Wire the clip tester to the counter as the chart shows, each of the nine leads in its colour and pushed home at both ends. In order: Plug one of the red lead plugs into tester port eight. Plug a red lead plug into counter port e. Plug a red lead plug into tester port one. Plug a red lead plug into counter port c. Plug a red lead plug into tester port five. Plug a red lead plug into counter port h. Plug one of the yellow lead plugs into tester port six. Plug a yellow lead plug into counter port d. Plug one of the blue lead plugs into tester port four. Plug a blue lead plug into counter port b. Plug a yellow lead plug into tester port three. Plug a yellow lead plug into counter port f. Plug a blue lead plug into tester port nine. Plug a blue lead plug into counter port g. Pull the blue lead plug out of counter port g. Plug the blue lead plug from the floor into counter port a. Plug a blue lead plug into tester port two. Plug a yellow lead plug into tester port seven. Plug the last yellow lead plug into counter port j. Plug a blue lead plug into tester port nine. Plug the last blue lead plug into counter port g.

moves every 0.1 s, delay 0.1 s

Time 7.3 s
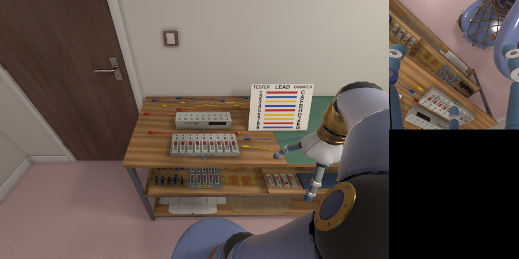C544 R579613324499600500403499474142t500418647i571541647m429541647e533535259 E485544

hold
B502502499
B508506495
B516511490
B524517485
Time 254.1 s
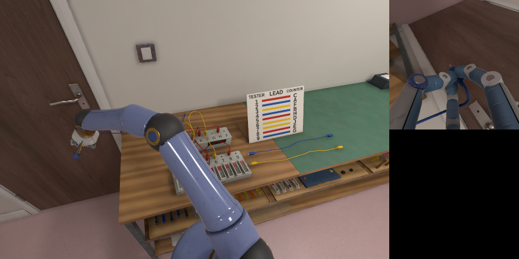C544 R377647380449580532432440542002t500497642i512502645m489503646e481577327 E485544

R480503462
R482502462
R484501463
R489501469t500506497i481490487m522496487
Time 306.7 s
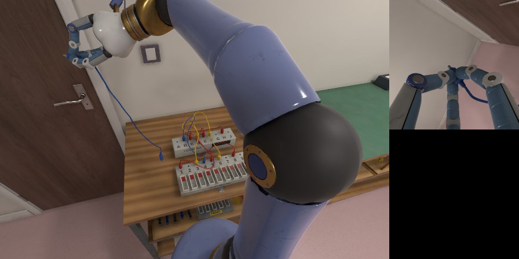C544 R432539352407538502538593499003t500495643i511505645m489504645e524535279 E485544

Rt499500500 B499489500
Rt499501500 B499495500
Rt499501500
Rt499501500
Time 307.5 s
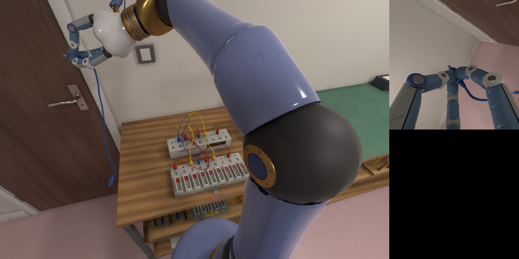C544 R432539352407538502538593499003t500495643i511505645m489504645e524535279 E485544

Rt499501500
Rt499501500
Rt499501500
Rt499501500
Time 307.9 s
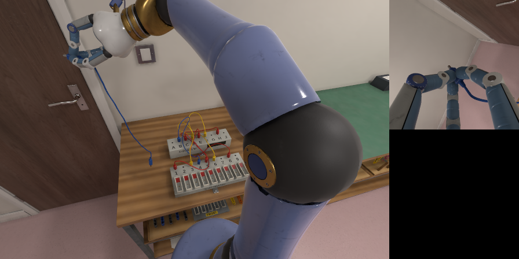C544 R432539352407538502538593499003t500495643i511505645m489504645e524535279 E485544

Rt499501500
Rt499501500
Rt499500500
Rt499500500
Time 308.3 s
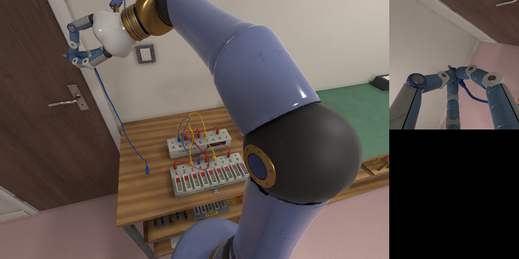C544 R432539352407538502538593499003t500495643i511505645m489504645e524535279 E485544

Rt499501500
Rt499501500
Rt499501500
Rt499501500
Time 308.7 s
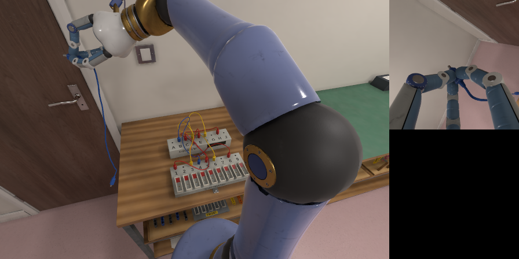C544 R432539352407538502538593499003t500495643i511505645m489504645e524535279 E485544

Rt499501500
Rt499501500
Rt499501500
Rt499501500
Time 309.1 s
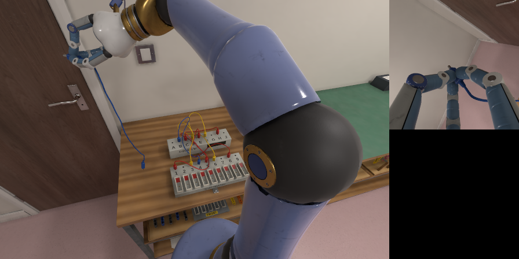C544 R432539352407538502538593499003t500495643i511505645m489504645e524535279 E485544

Rt499501500
Rt499501500
R500503500t499501500
R500514498t499501500
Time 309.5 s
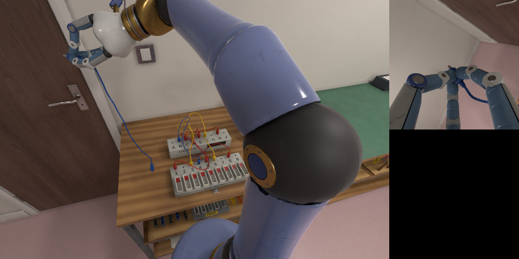C544 R432539352407538502538593499003t500495643i511505645m489504645e524535279 E485544

R500527496t499501500
R501539496t499501500
R504548500t499500500
R510550508500500499500t499500500m535493474
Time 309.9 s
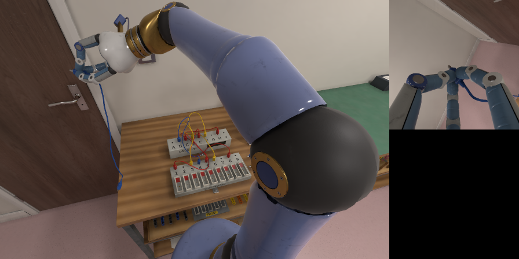C544 R432550351407537502537593499003t500495643i511505645m489504645e525535277 E485544

R515546516502500496500t499500500
R517536520508499488500t499501500
R516526521513498480500t499501500m535493473
R516519520516497477500t499501500
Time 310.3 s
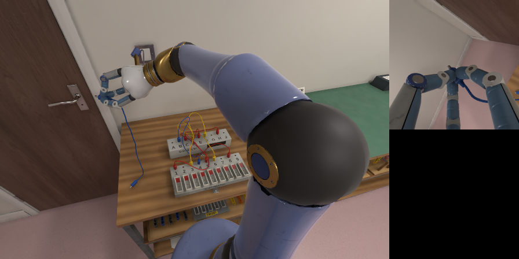C544 R438569357410544504544590505004t500494643i511505645m489504645e524535279 E485544

R515517519516497476500t499501500
R513516517516496476500t499501500
R512516516515496476500t499501500
R512517516514495475500t499501500
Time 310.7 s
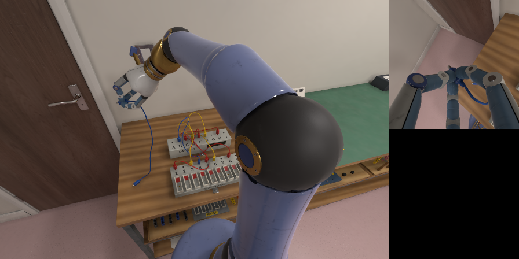C544 R445579366430570513570566527003t500495643i511505645m489504645e522535283 E485544

R513518516514495475500t499501500
R513518517513494475500t499501500
R513519517512494475500t499501500
R513521517511494474500t499501500
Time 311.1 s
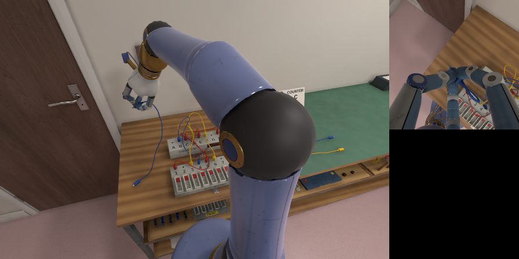C544 R451588374458587525585529543003t500495643i511505645m489504645e518536287 E485544

R514523517510493474500t499501500
R515525518509493475500t499501500
R515529519508494475500t499501500m535493474
R515534519508494475500t499500500
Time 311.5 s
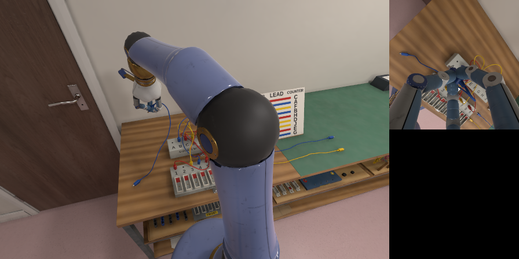C544 R459598382489593535584490554003t500495643i511505645m489504645e511539292 E485544

R514538518507494476500t499500500
R513542516505495478500t499501500i468493477
R511548514504495480500t499501500
R509552512504496482500t499501500i467492476
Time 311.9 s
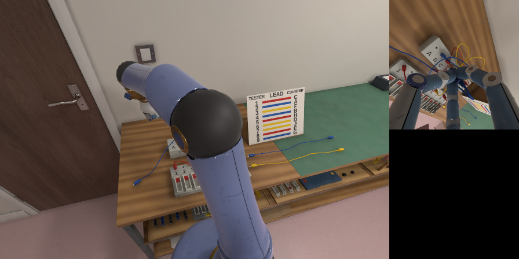C544 R466615390518588544569457558004t500494643i511505645m489504645e502543298 E485544

R507553509503497485500t499501500m535493473
R504551505502498490500t499501500
R502546502501498494500t499501500
R502537501501499497500t499501500
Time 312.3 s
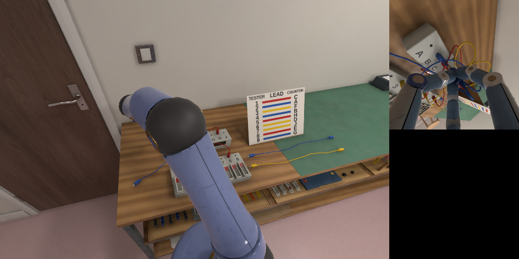C544 R470637395535580548555441559003t500495643i511505645m489504645e491551305 E485544

R501527500t499501500m535493474
R500513499t499501500
R500504499t499501500
Rt499501500
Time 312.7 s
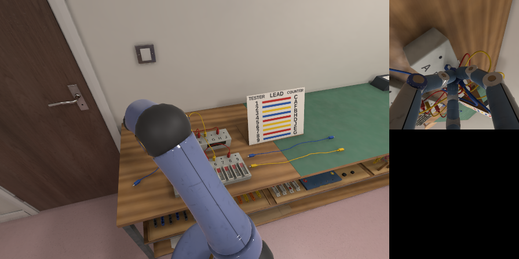C544 R471649395537579550552438559003t500495643i511505645m489504645e486555307 E485544

Rt499501500i468493477
R500501500t499500500m534494474
R499506500498500500500t499500500
R497511499t499500500
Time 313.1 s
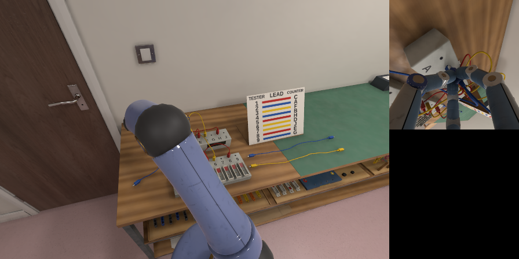C544 R470650395536579549553439559004t500494643i511505645m489504645e486555307 E485544

R497511500498500500500t499501500m535493474
R498508499t499501500
R500504500499500500500t499501500i467492476
R500501500t499501500
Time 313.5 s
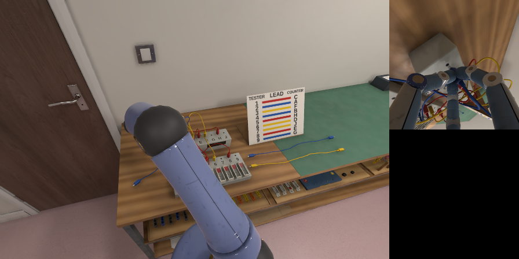C544 R469654395537580547552440561003t500494643i511505645m489504645e484558309 E485544

Rt499501500
Rt499501500
Rt499501500
R500501500t499501500
Rt499501500
R502503500t499501500
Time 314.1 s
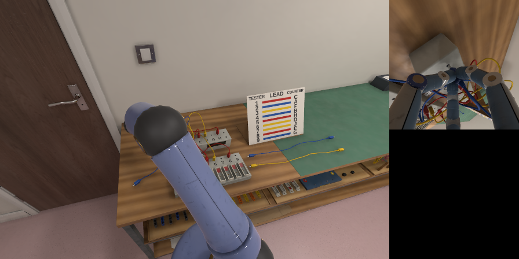C544 R469655395537580547553441561003t500495643i511505645m489504645e484558310 E485544

R503504500t499501500
R502504500t499501500
R500504500t499501500
Rt499501500i468493477
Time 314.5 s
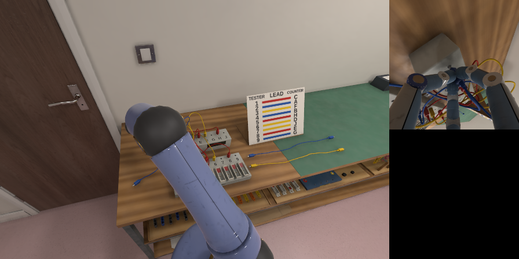C544 R470656395537580547553440561003t500495643i511505645m489504645e484558310 E485544

Rt499500500
Rt499500500
Rt499500500m534494475
R500502501t499501500m535493474
R500505501t499501500i467492476
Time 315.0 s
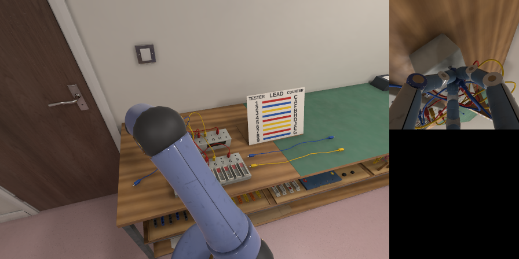C544 R470656395537580547552440561003t500495643i511505645m489504645e484559310 E485544

R500507501t499501500
R501509501t499500500
R501510501t499500500
Rt499500500
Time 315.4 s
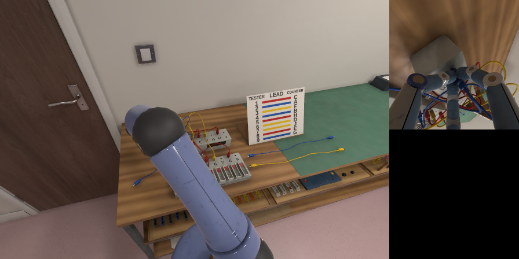C543 R470658395537580547552440561003t500495643i511506645m489504645e483560311 E485544

Rt499500500
Rt499499501
Rt499499501
Rt499500500i475492484m527494482
R501503501i492498497m509498496
R501502501t500499500i500501500m499500500
R501501501t500498500i501501500m499501500
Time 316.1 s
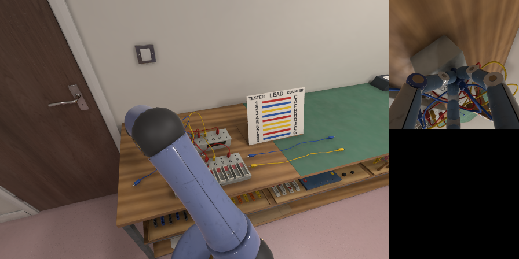C543 R470658395537580547552440561005t500495642i512506645m488505646e483560311 E485544

Rt500497500i501501500m499501500
R501499501t500497501i501501500m499501500
Rt500491502i505503500m496504500
R500497500t500489503i506505500m495505500
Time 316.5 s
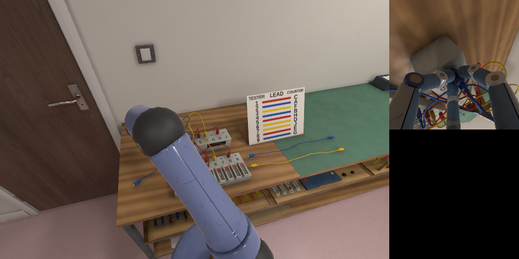C544 R470658395537580547552441561010t500492643i514507646m486506646e483560311 E485544

R499494499t500490503i505504501
R497490496t500494502i501501501m498502501
R496489495
hold
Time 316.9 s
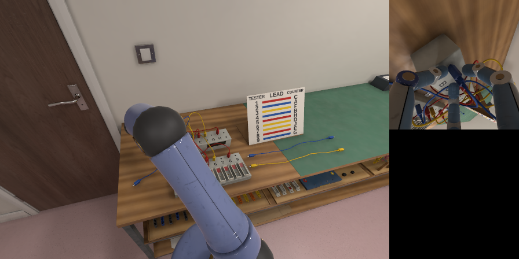C544 R469655394537580547553441561026t500481646i519511646m482510646e484558310 E485544

R499498499t500499500
hold
hold
R496485494
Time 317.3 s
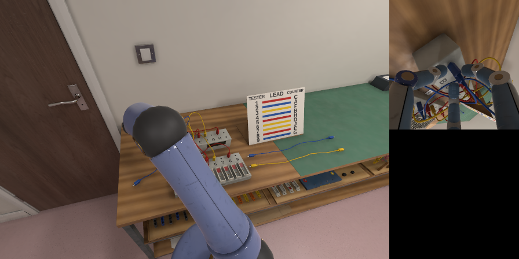C544 R469654394537580547552441561026t500480646i518511647m482510647e484557309 E485544

R490469488499500501500
R487459483495500504500
R486454482490500507500
R488455482485501511500
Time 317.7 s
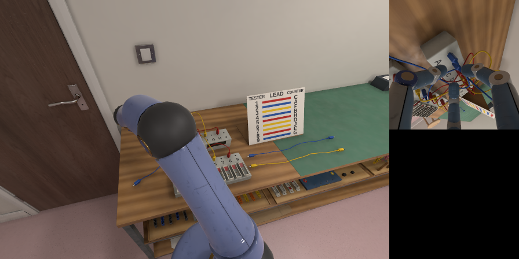C544 R464640388533584543555446564026t500479646i518510647m482510647e488552304 E485544

R488460483482501515500
R487469482480500516500
R485479479480500516500
R484493478480500516500
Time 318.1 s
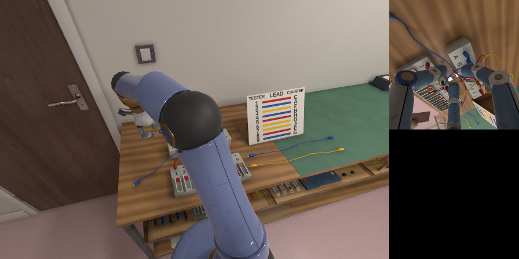C544 R457625379513597519563477574026t500479646i518510647m482510647e498547304 E485544

R485506479480500515500
R487518483480500516500
R490528486479500517500
R493534489478500517500
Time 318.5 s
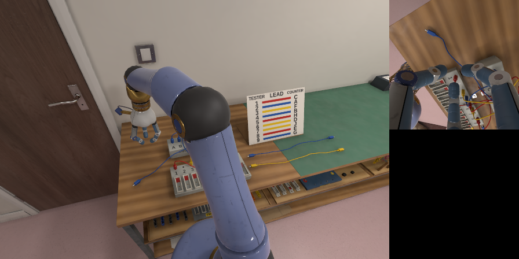C544 R450629369490599490564514576026t500479646i518510647m482510647e502548309 E485544

R495537492478501517500
R495540492479501518500
R495542492480500517500
R494544491482500515500
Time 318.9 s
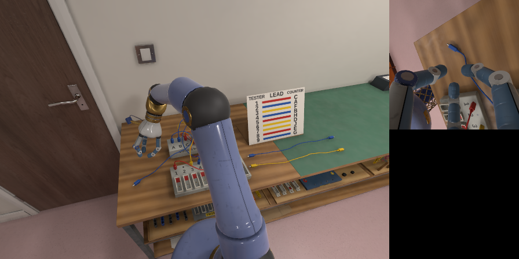C544 R447645364466586461555552565026t500479646i518510647m482510647e505556323 E485544

R493543490485501513500
R492536490490501509500
R493528491495500505500
R496516494
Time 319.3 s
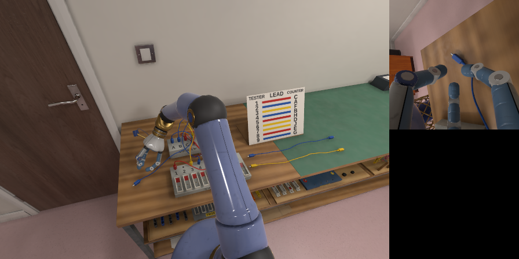C544 R443661360454570446545571554026t500479646i518510647m482510647e507569336 E485544

hold
hold
R500500500
hold
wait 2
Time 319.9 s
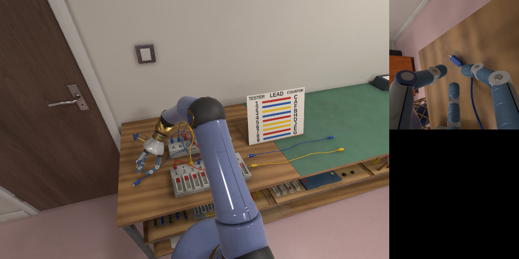C544 R443664359453569445545572553026t500479646i518510647m482510647e507572337 E485544

hold
R501500499
hold
R500500500
hold
R496503496
R490510489500498500500
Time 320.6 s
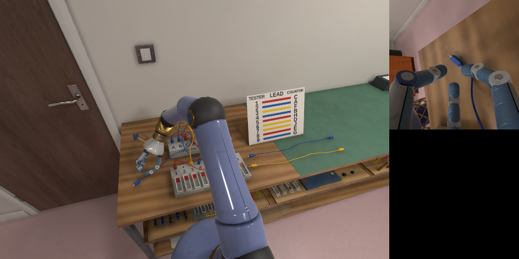C544 R443664359453570445545572553026t500479646i518510647m482510647e507571337 E485544

R487515485500497500500
R488517487500497500500
R492515490
R495513494
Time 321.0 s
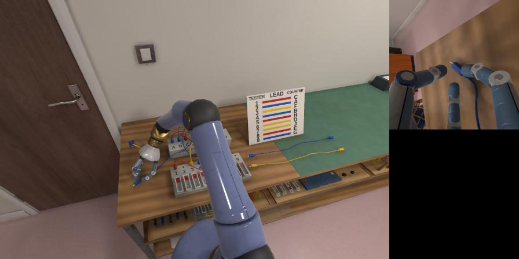C544 R438670354455569443543572554026t500479646i518510647m482510647e504574338 E485544

R497508497
R499503499
hold
hold
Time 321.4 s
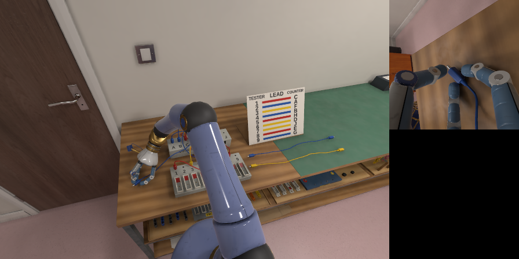C544 R436673352456569443543572555026t500479646i518510647m482510647e502576339 E485544

Rt500502500i498499500m503499500
Rt500504500i496498500m505497500
Ri496498500
Rt500504500i496498500m505497500
Rt500504501i496498500m505497500
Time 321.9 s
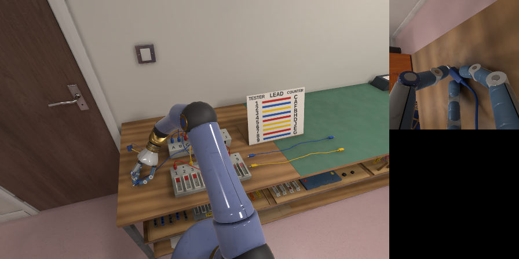C544 R436673352456569443543572555017t500483646i515509647m486508647e502576339 E485544

Rt500504501i496497500m505497500
Rt500505500i500500499m501500499
Rt500503498i495498497m506498497
Rt500508495i487494493m514493492
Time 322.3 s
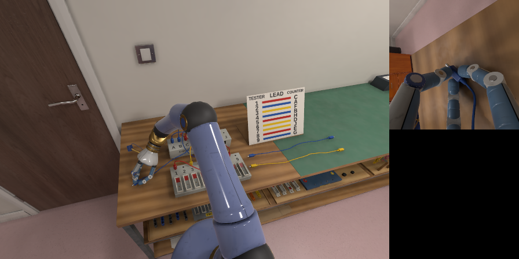C544 R436673352456569443543572555012t500489647i514507647m488506647e502576339 E485544

Rt500513492i479489487m521489486
Rt500518488i471485479m529485477
Rt500515490i470487478m530486476
Rt500512492
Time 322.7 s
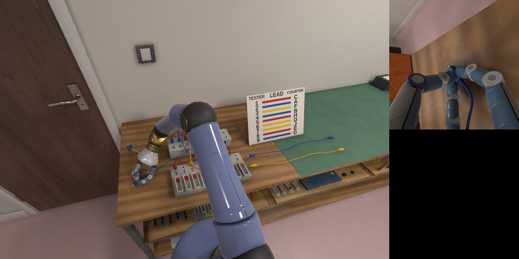C544 R436673352456569443543572555002t500496642i512504645m490502646e502576339 E485544

Rt500511494i470488478m531488477
Rt500510494m531488476
Ri469488477
hold
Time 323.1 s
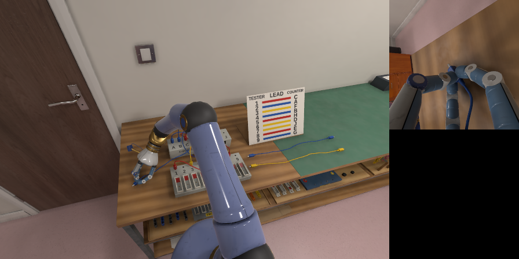C544 R436673352456569443543572555002t500497641i512504645m490502646e502576339 E485544

hold
R500491500t500509494i469489477m532489475
R500480500501499500500
R502470500507495501500
R503463500513491502500
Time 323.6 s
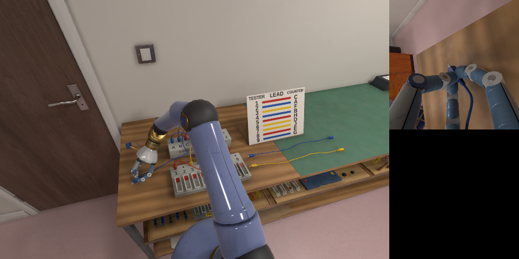C544 R437668352456571444542571557002t500497641i512504645m490503646e503573337 E485544

R503462500518487504500t500508495i468489476m533489474
R504464500520484504500
R504466500521483504500
R504467500521482504500t500507496i467489475
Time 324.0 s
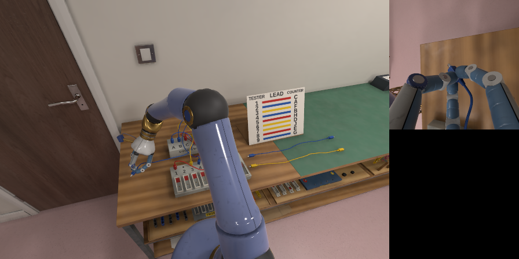C544 R438652352462582458524553581002t500497641i512504645m490503646e506559326 E485544

R505468500521481504500
R506468501521481504500t500506497m534490474
R506468501520481504500
R507468501520480504500
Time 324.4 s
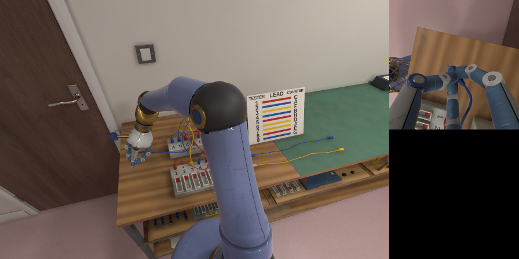C544 R441638353465590476496524597002t500497641i512504645m490503646e510548313 E485544

R510468501519480504500
R513468502519481504500t500505498i467490476m533491475
R517471503518481503500
R522473505518481503500
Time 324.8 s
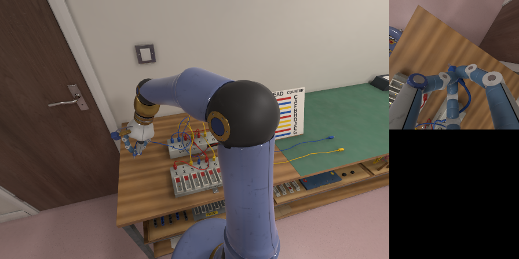C544 R446624354463593493466494594002t500497642i512504645m490503646e516540299 E485544

R529478507518481504500t500504498i468491477m533492476
R535484508517482503500
R540491509517483503500t500502499i468492478m532492477
R543499510517483503500
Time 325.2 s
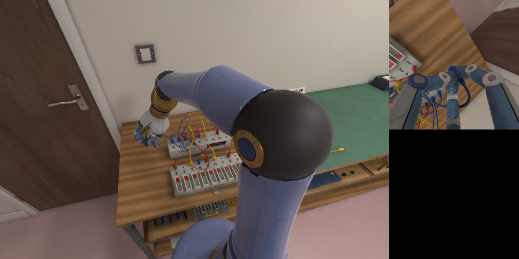C544 R459615358458590508443467576002t500497642i512504645m490503646e522536286 E485544

R544508511516484503500t500501500i469492478m532493477
R543518511515485503500
R537530509514487503500t500501500
R531540506513488502500
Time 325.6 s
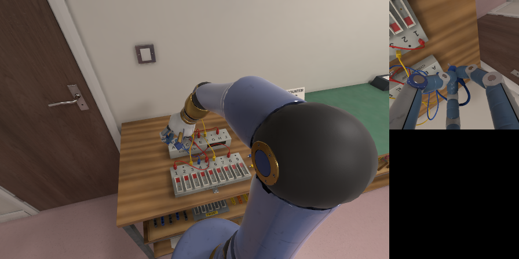C544 R478620363449584519431447550002t500496642i512504645m490503646e526535278 E485544

R523550505512489502500i468493478
R517556503510491502500t500500501
R512553502507494501500m532494477
R509546501505496500500
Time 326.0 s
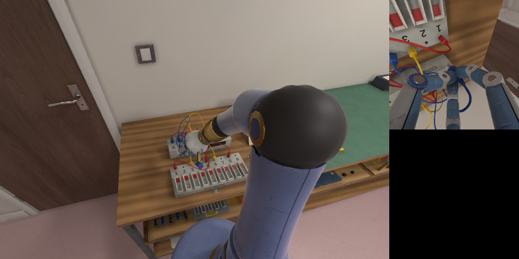C544 R487643366443578524428438531002t500496643i512504645m490503646e528536289 E485544

R505537500t500499501i469493479
R502527499t500498501i469494479m532495478
R500514499t500511493i475488483m526488482
hold
